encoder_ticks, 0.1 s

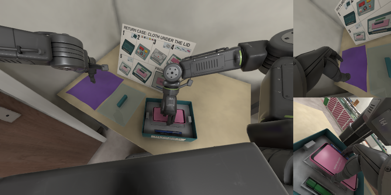R joints 102 42 -119 122 126 -73 -105, 303 -135 901, 0 0 -100, -98 20 0, 66, tips 13 -1 105, 20 78 106, 5 77 105, -9 36 47, -18 35 43. L joints 137 41 -133 131 69 -67 89, 467 175 1026, 2 18 -98, -100 -4 -3, 27, tips 12 -12 104, 12 -66 105, 5 -36 62, -9 -34 55, -18 -33 50. Torso joints 693. Base. Camera 123 -8 1350, 54 -7 -84, -12 -99 0
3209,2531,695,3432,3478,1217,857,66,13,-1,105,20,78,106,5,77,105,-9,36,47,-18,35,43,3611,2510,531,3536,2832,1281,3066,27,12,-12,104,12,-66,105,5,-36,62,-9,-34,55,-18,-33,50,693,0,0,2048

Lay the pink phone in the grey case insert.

3194,2526,686,3428,3462,1228,867,51,13,20,105,19,69,106,5,65,104,-9,36,47,-18,35,43,3611,2510,531,3536,2832,1281,3066,27,13,-12,104,12,-67,105,5,-36,61,-9,-34,55,-18,-33,49,693,0,0,2048
